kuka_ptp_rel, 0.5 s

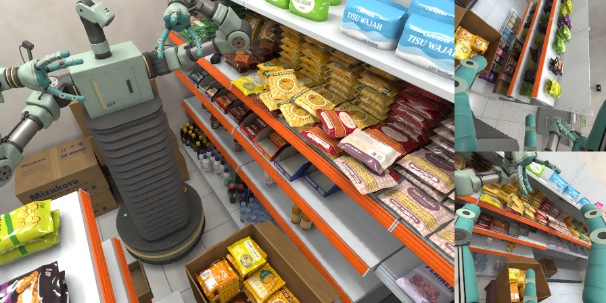R joints 70 41 6 143 -96 87 -85, 282 -112 1365, 26 96 -7, 97 -26 3, 142, tips 0 -82 147, 71 41 147, -71 41 147. L joints 112 49 -31 129 -133 139 9, 363 204 1388, 77 -36 -53, 50 -18 85, 142, tips 0 105 133, 63 -37 147, -63 -37 147. Torso joints 388. Camera 1256 -80 1764, -67 32 -67, 48 88 -7

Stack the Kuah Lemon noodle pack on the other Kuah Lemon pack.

R: PTP_REL {A1 0.05, A2 0.00, A3 -0.02, A4 -0.03, A5 0.00, A6 0.01, A7 0.00}
L: PTP_REL {A1 3.78, A2 -5.16, A3 -15.36, A4 -0.43, A5 -5.51, A6 -2.69, A7 25.40}
